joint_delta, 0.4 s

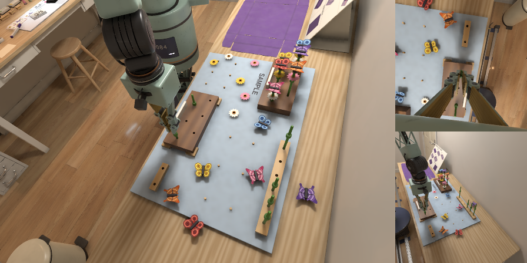R joints -12 37 116 0 27 31, 697 141 943, 0 0 -100, -33 -94 0, 7. Torso joints 158. Base. Camera 1092 349 1531, -53 -17 -83, -7 99 -15

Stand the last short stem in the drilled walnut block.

R500508502500490500499 B500500500
